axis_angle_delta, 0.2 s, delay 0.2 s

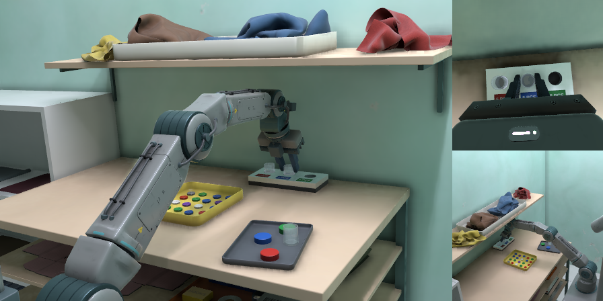R 832 -20 48, 49 0 -87, -2 -100 -1, 29. Base. Camera -459 -610 451, 83 51 -24, 51 -86 -6

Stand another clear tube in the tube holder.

position: 0.0 0.0 0.0; gripper: 4.4
base: 0.0 0.0 0.0
